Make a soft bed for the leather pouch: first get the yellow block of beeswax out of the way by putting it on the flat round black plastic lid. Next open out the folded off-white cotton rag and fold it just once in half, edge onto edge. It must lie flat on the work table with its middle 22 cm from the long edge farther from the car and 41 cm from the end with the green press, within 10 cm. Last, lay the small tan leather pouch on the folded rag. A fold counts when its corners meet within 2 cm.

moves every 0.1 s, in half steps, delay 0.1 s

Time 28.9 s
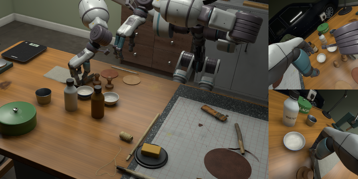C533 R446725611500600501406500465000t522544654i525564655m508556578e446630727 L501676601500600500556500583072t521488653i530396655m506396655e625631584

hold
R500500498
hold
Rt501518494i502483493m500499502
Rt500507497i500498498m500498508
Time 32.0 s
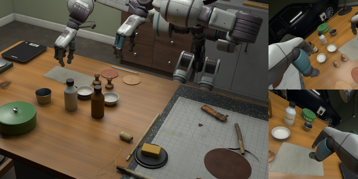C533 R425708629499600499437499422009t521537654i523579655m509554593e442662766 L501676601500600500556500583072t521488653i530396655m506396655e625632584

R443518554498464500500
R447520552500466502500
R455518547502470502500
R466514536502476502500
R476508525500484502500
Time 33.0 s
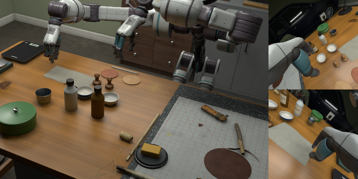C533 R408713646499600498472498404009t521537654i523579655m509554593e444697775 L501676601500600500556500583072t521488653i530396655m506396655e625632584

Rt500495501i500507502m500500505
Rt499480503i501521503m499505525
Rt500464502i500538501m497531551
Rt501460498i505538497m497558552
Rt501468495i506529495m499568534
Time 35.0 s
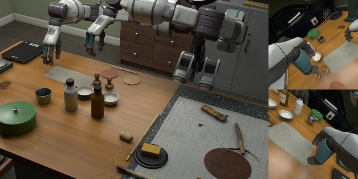C533 R407714646499600498471498404057t522519653i529595655m506598654e444696776 L464686619500600499556500583043t522474653i530411654m506410654e590634598

Rt500507500i501495500m500495500 L456592523t500500501i500501500m500501500e457542515
R500502498t500502500i500497500m500495500 L477600512t499505501i500497501e474540503
R500500498t500498500i499500500m500499500 L490596505498500502500e481568488
R500502500500502500500t500503499i500497499m500497499 L496580504e488578481
Rt500501500i500499500m500499500 L498560502
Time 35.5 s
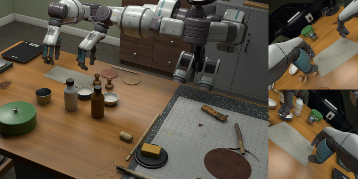C533 R407715646499600498471498404044t522525653i529590655m506589654e444696776 L455709623500600498555502584040t521472653i530412655m506411654e578647602

Rt500502500 L498532500
Rt500507499i500496500m500498500 L500514502
Rt500501500i500500501m500500501
Ri500501500m500501500
Rm500501500
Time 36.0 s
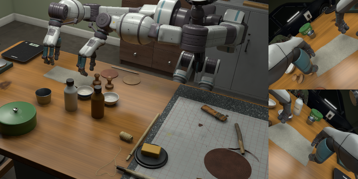C533 R407715646499600498470498405037t522530653i530587655m506588655e445697776 L455716624499600498555502584040t521472653i530412655m506411654e577654600

hold
hold
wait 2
R500504500 L500502500
R500518500 L500516500
R500532498498500500500 L500532500e497536492
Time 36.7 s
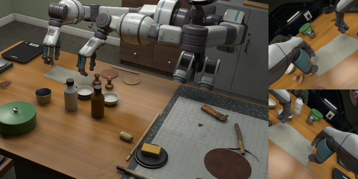C533 R407716646499600498470498405040t522528653i530588654m506588654e445698776 L455716624499600498555502584040t521472653i530412655m506411654e577655600

R500542498 L500544500e499558488
R500546498 L500546498
R502544500 L502542500
R500528500 L500528502
R500514502 L500516502
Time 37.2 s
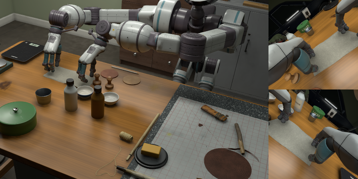C533 R407726646499600497470497405040t522528653i530588654m506588654e446703777 L455726623499600498555502584040t521472653i530412655m506411654e576664598

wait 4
R500502500 L500502500
Rt500499501
hold
Rt500498501
Rt500498500 Lt501500500
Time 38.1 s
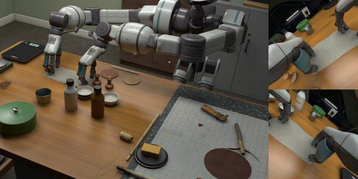C533 R408727646499600497470497405039t521529654i530588654m506588654e446704777 L455727624499600498555502584040t521472653i530412655m506411654e576666598

hold
hold
Rt500498500 Lt500501500
R498502500
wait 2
Rt500498500
Rt500501500i500499500m500498500 Lt500499500i500502500m500501500
R500502496t500505500i500495500m500495500 L498502498t500495500i500505500m500505500
R497502494t500509500i500492500 L498502496t500492500m500508500
R497502494t500505500i500496500m500495500 L495502494t500496500i500505500m500504500
R497502494t500504500i500495500m500495500 L495502492t500496500i500505500m500504500
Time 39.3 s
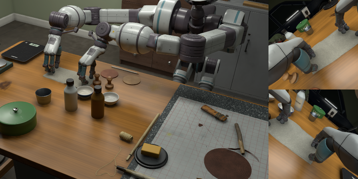C533 R407727645499600497470497405030t521533653i530582655m506584654e446703777 L455727623499600498555502584030t521467653i530417655m506417654e576666598

R497502494t500503500i500496500m500495500 L495502494t500497500i500505500m500504500
R497502492t500504500 L497502494t500496500
R499502492t501505499i500497499 L495502494t500499500i500501500m499500500
R499502492t501514496i500492497m500495498 L495502492t501495499i500504499m500501500
Rt502518495i500489497m500494498 Lt500499500i499500500
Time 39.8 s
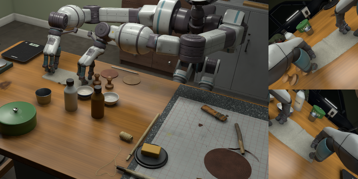C533 R407727644499600498470497405019t521538653i530577654m506578654e445700776 L454727622499600498555502584023t521465653i530422655m506421654e576666598

Rt501512496i500493498 Lt500498500i500501500m500501500
Rt500503500i500498500m500498500 Lt500495499i500503499m500502499
Rt499486504i500509503m500505502 Lt501493498i500505499m500502499
Ri500509503 L500502500t500501500i500498500m500500501
Li500496501m500499501
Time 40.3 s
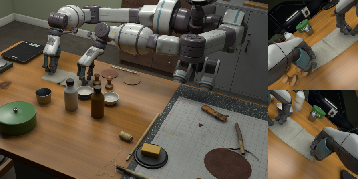C533 R407727644499600497470497405010t522544652i530574653m506575654e445700776 L454727621499600498555502584013t522458652i530427653m506423653e576666598

Lt499505502
Lt499504502
Rt499498501 Lt500503501
Lt500503501
Rt499496501i500502500m500502500 Lt500504500i500498500m500498500
R500502504t500492500i500506500m500506500 L502502504t500508500i500495500m500495500
R501502508t500488500i500509500m500509500 L503502506t500512500i500492500m500492500
